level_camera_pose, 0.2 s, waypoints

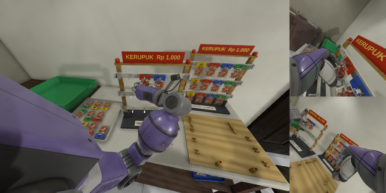R 524 231 134, -11 91 41, -25 -42 87, 30, tips 15 24 124, 21 69 125, 3 69 125, -12 70 121. L 0 254 415, 1 30 95, 100 -2 0, 46, tips 15 -16 124, 24 -77 126, 6 -77 125, -10 -41 61. Base. Head 42 38. Camera 1274, 0 62 79, 100 0 0
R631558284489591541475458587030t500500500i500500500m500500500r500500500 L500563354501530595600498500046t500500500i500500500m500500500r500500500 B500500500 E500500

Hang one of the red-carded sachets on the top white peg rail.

Rt500499500i500501500r499500501 L499564353501530595600498499032t501498500i499501500m500501500r500500501
